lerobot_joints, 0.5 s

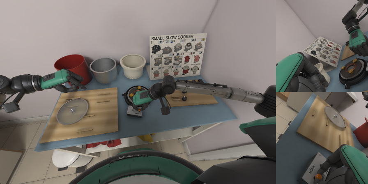R joints 56 59 -77 126 74 -48 -18, 337 -61 57, 3 3 -100, 19 98 3, 2, tips 16 34 125, 16 57 126, 6 45 63, -10 43 56, -22 42 51. L joints 4 48 5 114 111 -67 -58, 418 191 189, 18 -54 -82, -26 78 -57, 0, tips 21 -44 80, 18 -48 124, 6 -43 74, -10 -40 66, -22 -39 60. Torso joints 315. Base. Head -9 48. Camera 102 -12 515, 61 -10 -79, -16 -99 1
{"right_j1.pos": 56.5, "right_j2.pos": 59.5, "right_j3.pos": -77.0, "right_j4.pos": 126.3, "right_j5.pos": 73.9, "right_j6.pos": -47.6, "right_j7.pos": -18.1, "right_grip.pos": 2, "right_thumb_x.pos": 15.7, "right_thumb_y.pos": 34.1, "right_thumb_z.pos": 124.5, "right_index_x.pos": 15.9, "right_index_y.pos": 56.9, "right_index_z.pos": 125.5, "right_middle_x.pos": 6.5, "right_middle_y.pos": 45.0, "right_middle_z.pos": 63.1, "right_ring_x.pos": -10.0, "right_ring_y.pos": 42.9, "right_ring_z.pos": 55.6, "right_little_x.pos": -21.9, "right_little_y.pos": 41.8, "right_little_z.pos": 50.9, "left_j1.pos": 4.2, "left_j2.pos": 48.1, "left_j3.pos": 5.3, "left_j4.pos": 113.5, "left_j5.pos": 110.8, "left_j6.pos": -67.3, "left_j7.pos": -58.0, "left_grip.pos": 0, "left_thumb_x.pos": 20.8, "left_thumb_y.pos": -44.2, "left_thumb_z.pos": 80.3, "left_index_x.pos": 17.6, "left_index_y.pos": -47.5, "left_index_z.pos": 124.5, "left_middle_x.pos": 5.9, "left_middle_y.pos": -43.2, "left_middle_z.pos": 74.5, "left_ring_x.pos": -9.7, "left_ring_y.pos": -40.2, "left_ring_z.pos": 65.8, "left_little_x.pos": -22.4, "left_little_y.pos": -39.0, "left_little_z.pos": 59.8, "t1.pos": 315.1, "forward.pos": 0.0, "left.pos": 0.0, "turn_left.pos": 0.0, "pan.pos": -9.0, "tilt.pos": 48.5}

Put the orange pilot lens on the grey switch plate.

{"right_j1.pos": 56.2, "right_j2.pos": 59.0, "right_j3.pos": -77.4, "right_j4.pos": 126.0, "right_j5.pos": 73.0, "right_j6.pos": -47.7, "right_j7.pos": -18.3, "right_grip.pos": 0, "right_thumb_x.pos": 17.7, "right_thumb_y.pos": 45.3, "right_thumb_z.pos": 121.2, "right_index_x.pos": 17.9, "right_index_y.pos": 46.4, "right_index_z.pos": 122.5, "right_middle_x.pos": 6.4, "right_middle_y.pos": 45.0, "right_middle_z.pos": 63.0, "right_ring_x.pos": -10.1, "right_ring_y.pos": 42.7, "right_ring_z.pos": 55.6, "right_little_x.pos": -21.5, "right_little_y.pos": 41.6, "right_little_z.pos": 51.4, "left_j1.pos": 4.3, "left_j2.pos": 48.1, "left_j3.pos": 5.2, "left_j4.pos": 113.4, "left_j5.pos": 110.8, "left_j6.pos": -67.3, "left_j7.pos": -58.0, "left_grip.pos": 0, "left_thumb_x.pos": 20.7, "left_thumb_y.pos": -44.3, "left_thumb_z.pos": 80.3, "left_index_x.pos": 17.5, "left_index_y.pos": -47.5, "left_index_z.pos": 124.4, "left_middle_x.pos": 6.7, "left_middle_y.pos": -43.0, "left_middle_z.pos": 74.4, "left_ring_x.pos": -9.7, "left_ring_y.pos": -40.2, "left_ring_z.pos": 65.7, "left_little_x.pos": -22.4, "left_little_y.pos": -39.0, "left_little_z.pos": 59.7, "t1.pos": 315.0, "forward.pos": 0.1, "left.pos": -0.1, "turn_left.pos": 0.0, "pan.pos": -9.0, "tilt.pos": 48.5}
